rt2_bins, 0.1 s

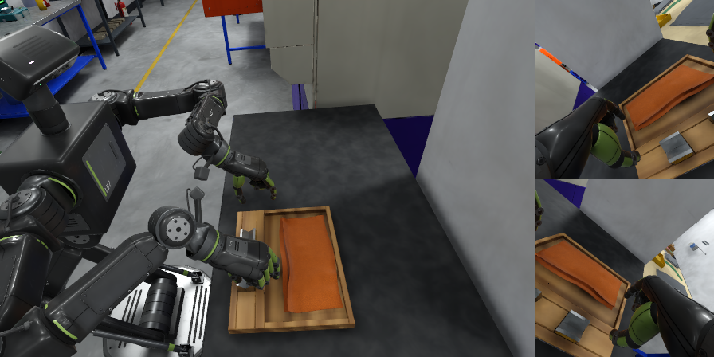R 486 -311 134, 8 0 -100, 100 -1 8, 42, tips 15 8 124, 15 86 125, 6 44 74, -10 40 66, -21 39 60. L 489 -81 134, 9 -1 -100, -100 1 -9, 42, tips 15 -8 125, 15 -86 125, 6 -43 74, -10 -40 66, -21 -39 60. Base. Camera 545 -674 709, -3 76 -65, 100 -3 -8

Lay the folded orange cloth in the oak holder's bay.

0 128 128 128 128 128 128 143 128 128 128 128 128 128 128 128 128 128 128 128 128 128 128 128 128 128 128 128 128 145 128 128 128 128 128 128 128 128 128 128 128 128 128 128 128 128 128 128
